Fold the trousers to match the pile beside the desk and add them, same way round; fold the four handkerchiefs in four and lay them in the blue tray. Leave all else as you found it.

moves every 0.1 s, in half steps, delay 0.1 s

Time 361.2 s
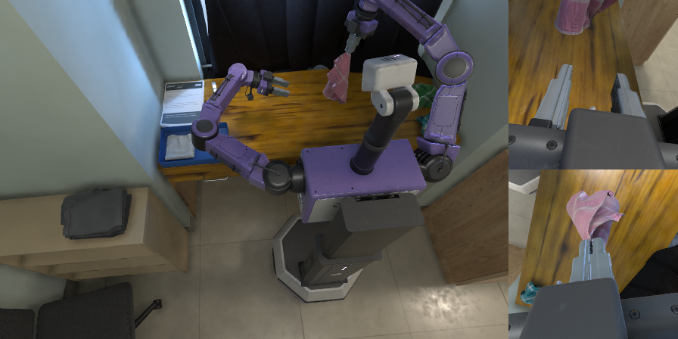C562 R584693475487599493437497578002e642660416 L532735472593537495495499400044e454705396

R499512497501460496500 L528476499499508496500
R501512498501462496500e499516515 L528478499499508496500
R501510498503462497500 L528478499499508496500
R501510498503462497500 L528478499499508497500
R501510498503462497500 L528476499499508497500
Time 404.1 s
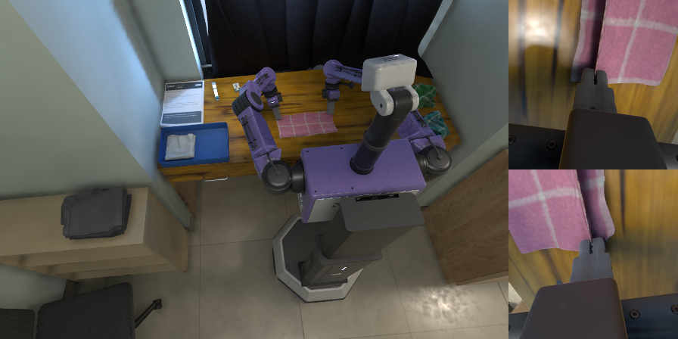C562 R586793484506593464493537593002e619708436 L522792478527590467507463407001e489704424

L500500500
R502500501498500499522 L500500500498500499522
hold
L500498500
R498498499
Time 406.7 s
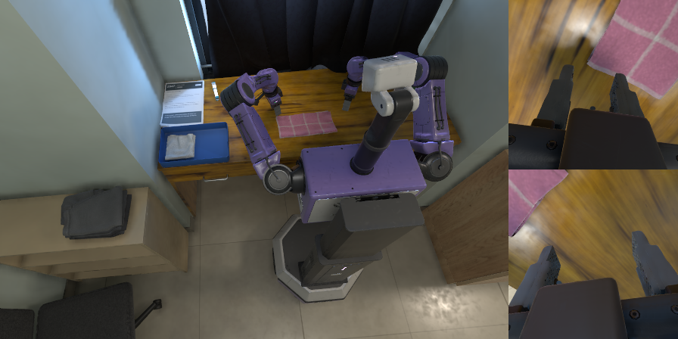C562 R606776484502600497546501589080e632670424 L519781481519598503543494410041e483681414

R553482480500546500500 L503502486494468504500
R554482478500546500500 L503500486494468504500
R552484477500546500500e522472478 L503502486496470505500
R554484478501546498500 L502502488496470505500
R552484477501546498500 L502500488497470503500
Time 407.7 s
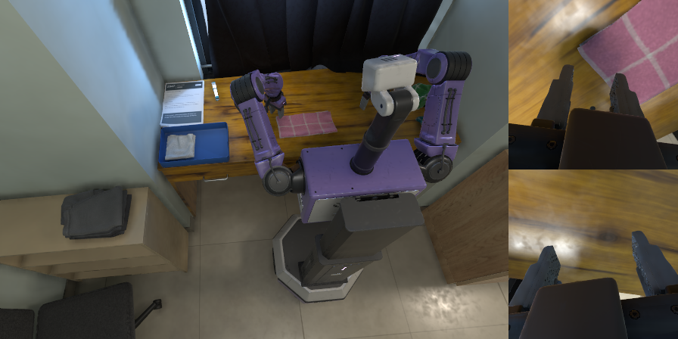C562 R628769476501600497590500543080e638659415 L520782476512599505577494437041e491673413

R553484480503546499500 L502500488496470505500
R551484479503546499500 L502500488497470503500
R551482479500546500500 L503502486497470503500
R554484478500546500500 L503502486497470503500
R554484478500546500500 L503500486496468505500
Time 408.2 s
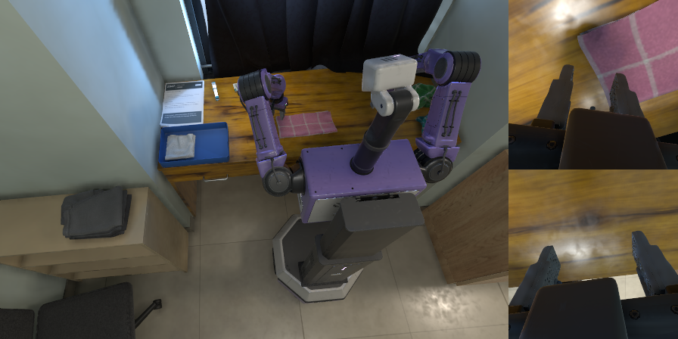C562 R639766471501600498600500509080e640655410 L520782473508600504590495456041e497670413

R554484478501546498500 L501500485494468504500
R554482478501546498500 L503500486494470504500e522492499
R551482479501546498500 L502502488496470505500e520492498
R551484479500546500500 L503502486496470505500e522492497
R551484479500546500500 L503502486497470503500
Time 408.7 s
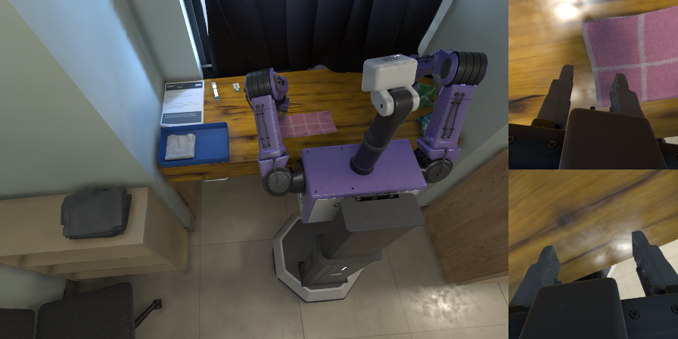C562 R651762467501600499597499475080e641652405 L521783470504600502598497478041e502668412

R554484478502546501500 L503500486497470503500
R554482478503546499500 L503500486497470503500
R554482478503548499500 L503500486496470505500
R551484479501544498500 L503500486496470505500
R536490487500532500500 L501502490497480503500
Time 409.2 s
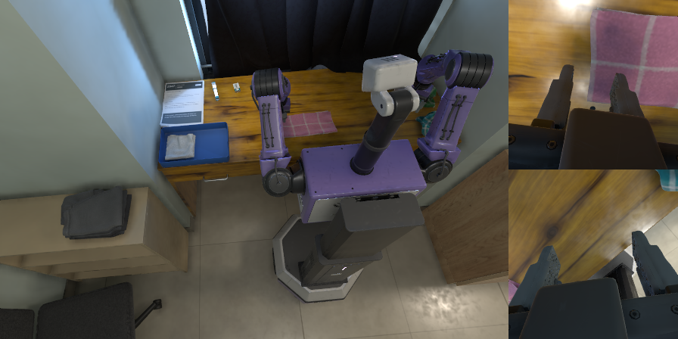C562 R662759462500600500582500443080e642649402 L521783467501600500600499501041e508666411

hold
hold
hold
L500500500500500500500
hold
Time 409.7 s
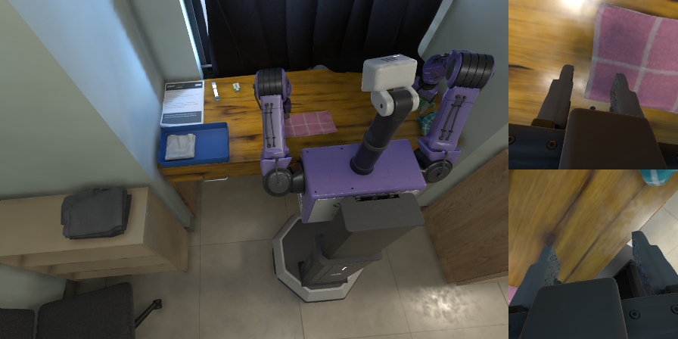C562 R665758461500600500576500435080e642649401 L521783466500600499600500507041e510666411

L502512501501498498500
L506534502502498494500
L505554504
L503560503502500494500
L501548503
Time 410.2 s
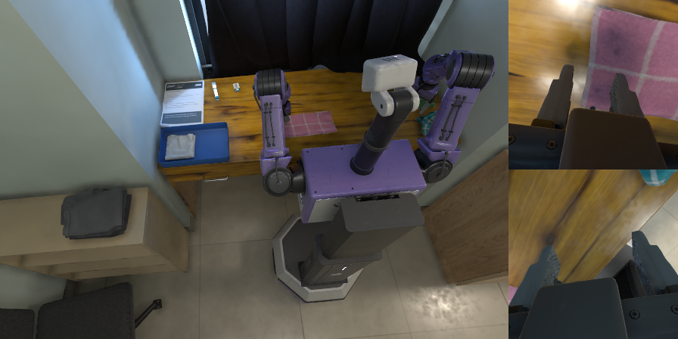C562 R665758461500600500576500435080e642649401 L522789467502600500600498508041e509669413

L500528500
hold
hold
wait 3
L501504498
L501506498
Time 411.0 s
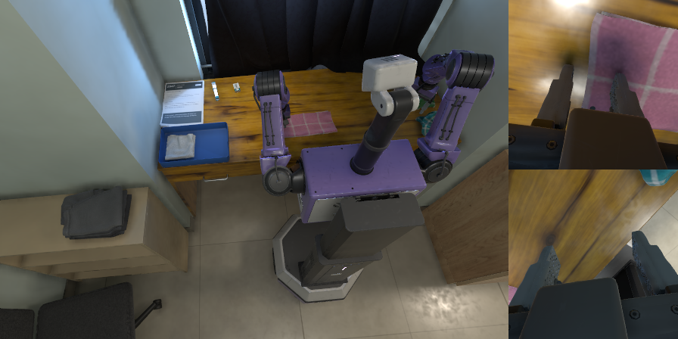C562 R665758461500600500576500435080e642649401 L522794467503600500600497508041e509673416

L501508498
L500508500
L500508500
L500508500
hold
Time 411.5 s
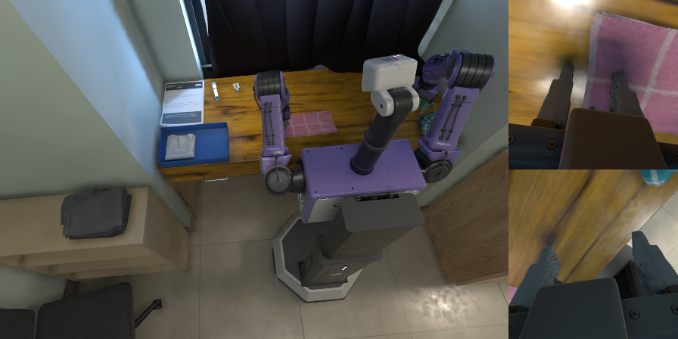C562 R665758461500600500576500435080e642649401 L522795467503600500600497508041e509674417

L500508500
hold
hold
L500506500500500500492
hold
L500506500501500498493
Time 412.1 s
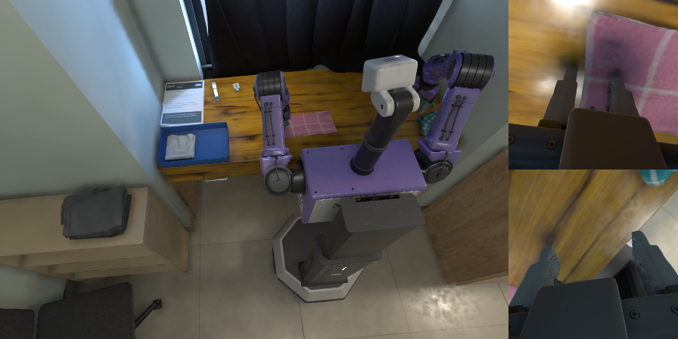C562 R665758461500600500576500435080e642649401 L523795467503600501600497508033e509674417

hold
L498506499499500497490
L498506499499500497490
L500506500499500496495
hold
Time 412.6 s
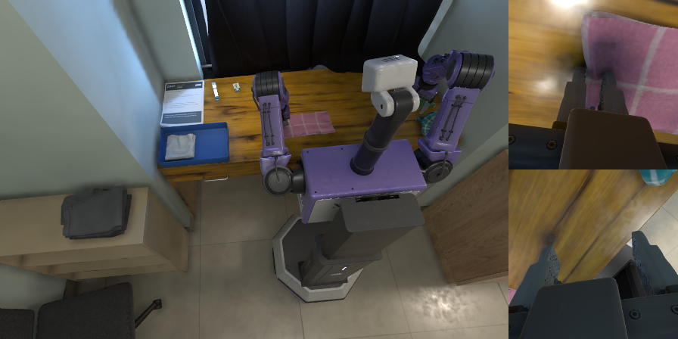C562 R665758461500600500576500435080e642649401 L522795467505600500600495508014e508674417

L500506500501500496493
L500506500501500498493
hold
hold
hold
L501506498
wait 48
L500502500
L501502498
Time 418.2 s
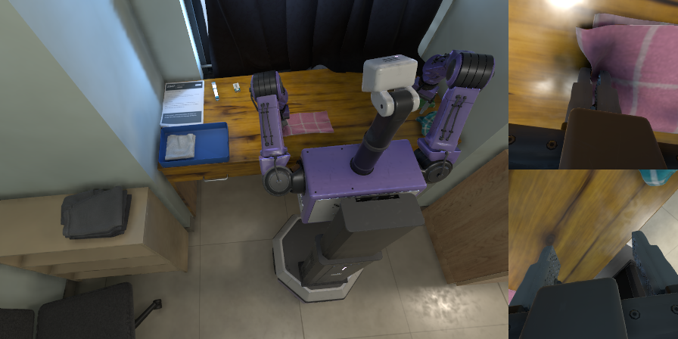C562 R665758461500600500576500435080e642649401 L522795467507600501599493508008e506674417

L501504498
L501504498500500500495
hold
hold
hold
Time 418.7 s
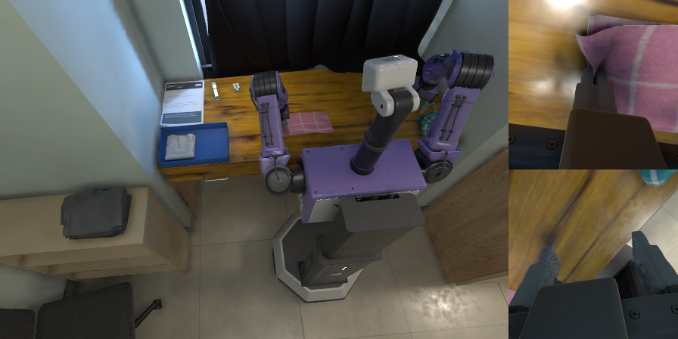C562 R665758461500600500576500435080e642649401 L523795467507600501599493508002e506673416

L498494499499500496500
L496484499499500491500
L494476498500500487500
L494472498500500487500
L501466498499500496500
L506462500499500504500
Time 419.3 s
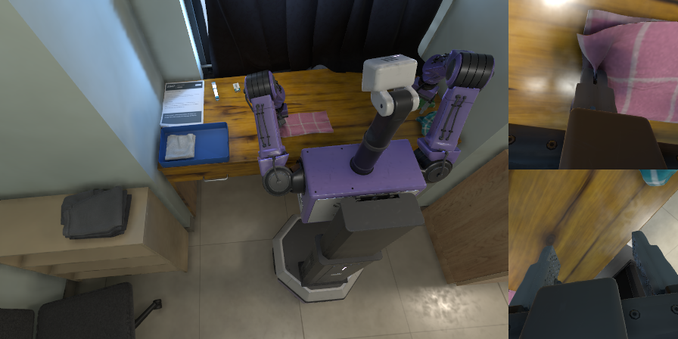C562 R665758461500600500576500435080e642649401 L522792466512599501599488508002e501672415

L513460500499500510500
L514462503499500510500
L510472501499500508500
hold
hold
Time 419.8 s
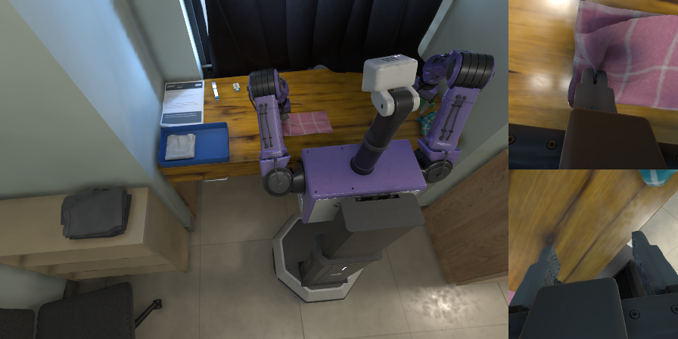C562 R665758461500600500576500435080e642649401 L524783467507600500599493508002e506667411

hold
hold
L494524500502500488500
L489546501503500478500
L489552501503500480500
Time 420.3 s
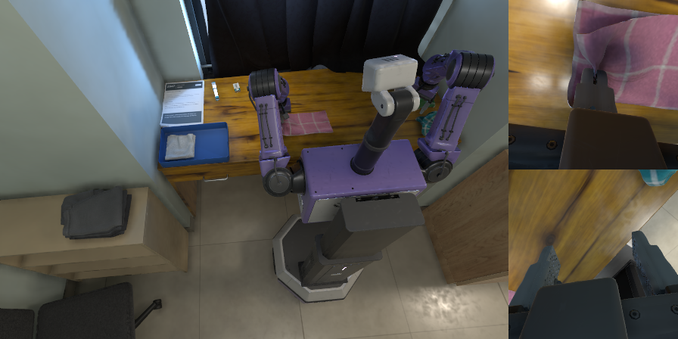C562 R666758461500600500576500435080e642649401 L523786467512599501599488508002e502669413

L493542502
L499530502
L504522501500500500540
R503500499 L502514501500500506500
L498506499499500510500
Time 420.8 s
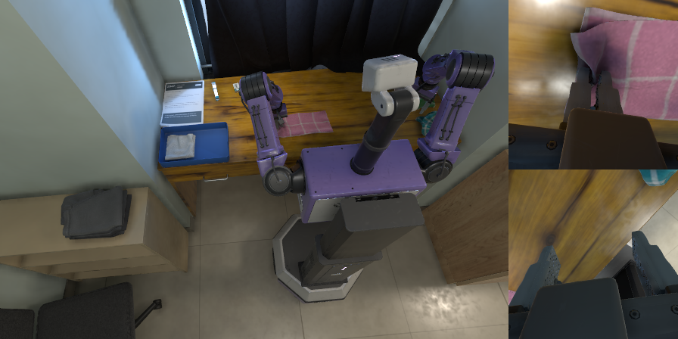C562 R666758461500600500576500435080e642649401 L523793467516599501598484508040e498674415

L496500501499500515500
L496496501499500516500
L492496499499500515500
L486498497498500512500
L480498497499500510500
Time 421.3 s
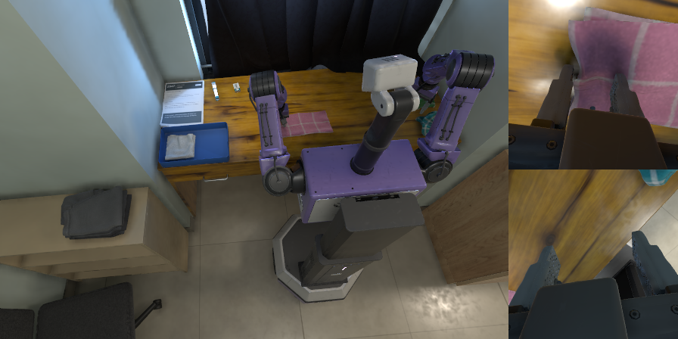C562 R666758461500600500576500435080e642649401 L522793467507600501599493508042e505673416

L479500499499500508500
L485498499500500506500
hold
L498500499
hold
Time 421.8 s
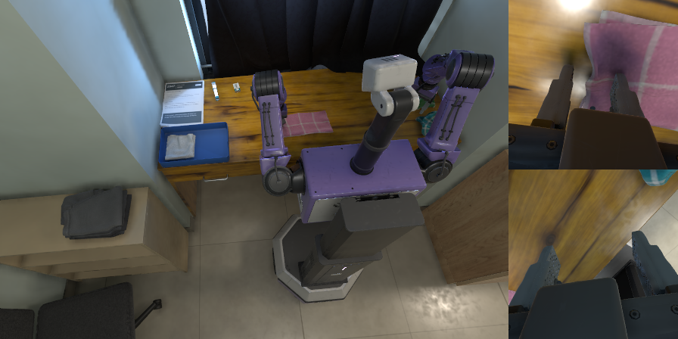C562 R665758461500600500576500435080e642649401 L519793467502600500600498508042e507672416

hold
hold
L508504501500500500496
L515506501
L515506501
L508504501
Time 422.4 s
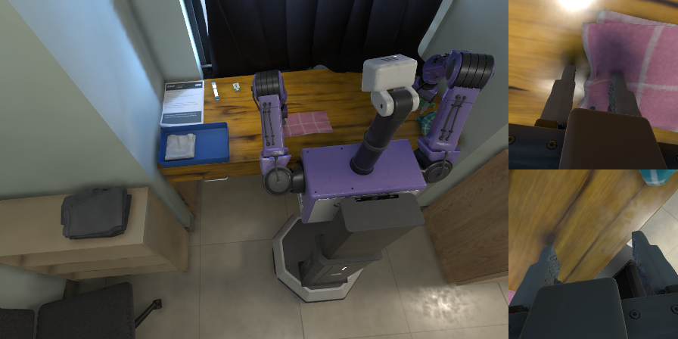C562 R665758461500600500576500435080e642649401 L519793467502600500600498508038e508672416

hold
hold
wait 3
L500502500
L500504500
L500506500
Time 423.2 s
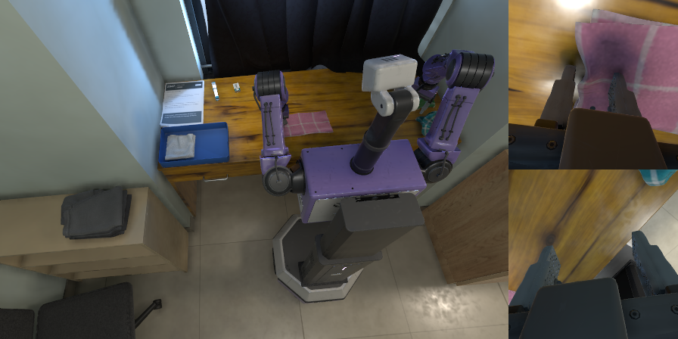C562 R665758461500600500576500435080e642649401 L520794467502600500600498508038e509673416

L500508500
L500510500
L500510500
L501510498
hold
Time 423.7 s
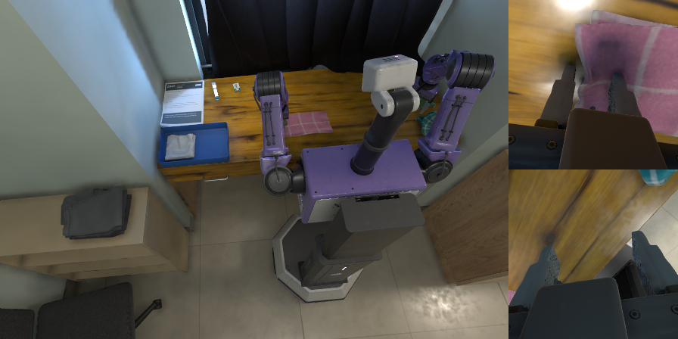C562 R665757461500600500576500435080e642649401 L521795467502600500600498508038e509674417

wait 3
L499508497500500500500
hold
L501506498
L500506500498502499500
hold
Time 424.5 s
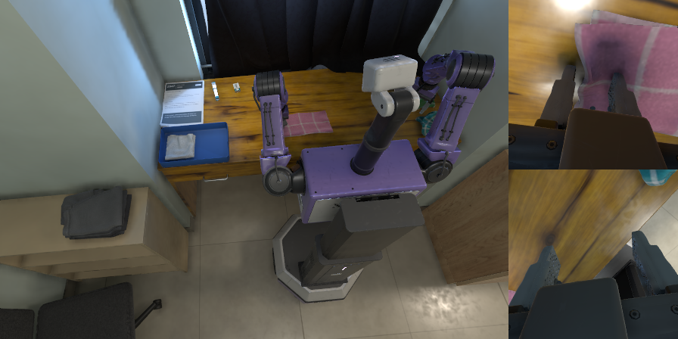C562 R665758461500600500576500435080e642649401 L521795467503600501600497508038e509674417

L500508500
L498508499500500500500
hold
hold
hold
L500508500500500500493
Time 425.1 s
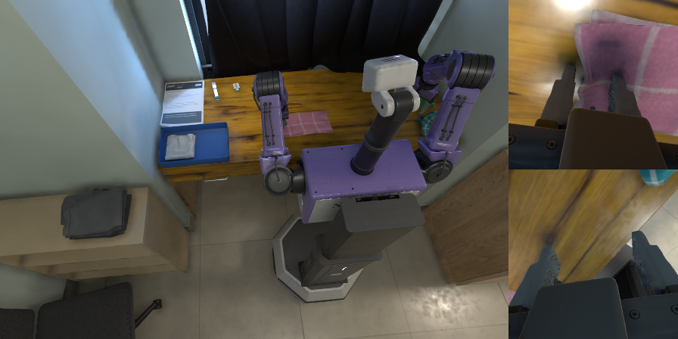C562 R666758461500600500576500435080e642649401 L521795467503600500600497508037e508674417

hold
hold
hold
L499506497500500500493
hold
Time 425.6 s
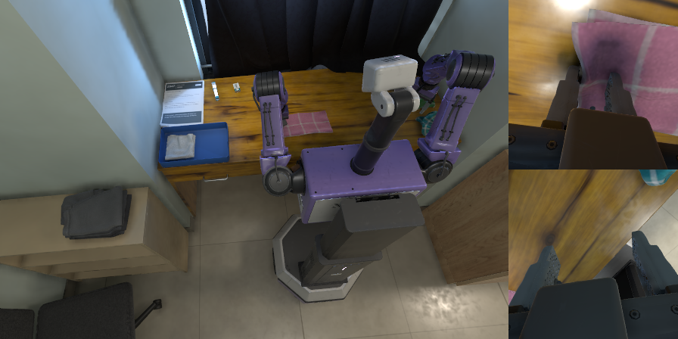C562 R665758461500600500576500435080e642649401 L521795467503600501600497508024e508674417

L498508499500500500494
L498508499498500499500
L496508499499500497491
L496508499499500497491
L496508499500500500495
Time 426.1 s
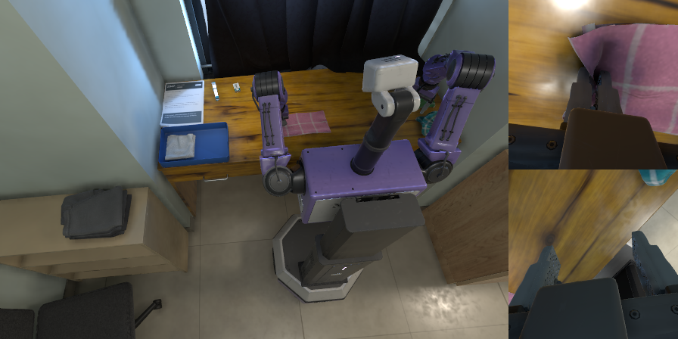C562 R666758461500600500576500435080e642649401 L521795467505600501600495508009e507674417

L498508499499500502495
hold
hold
L499508497
hold
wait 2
